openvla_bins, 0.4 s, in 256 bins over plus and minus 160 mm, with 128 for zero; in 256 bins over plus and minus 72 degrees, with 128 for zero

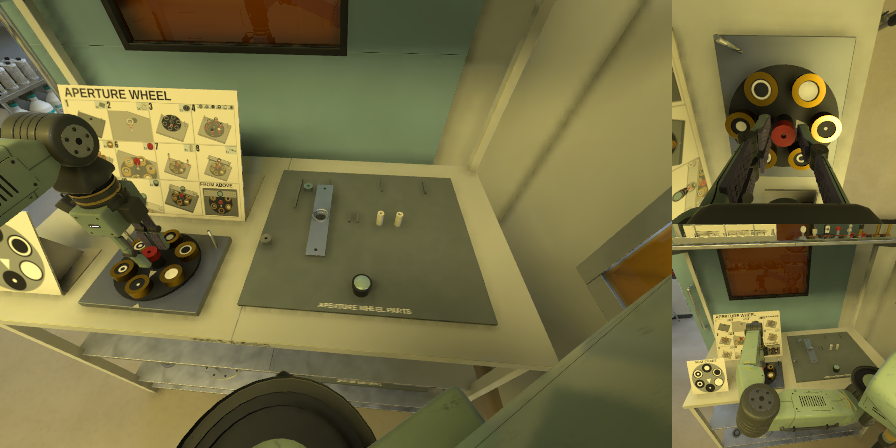R -375 54 543, 0 67 74, -8 74 -67, 34. Base. Camera 1309, 0 -67 -74

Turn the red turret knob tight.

128 128 128 128 128 128 37 128 128 128
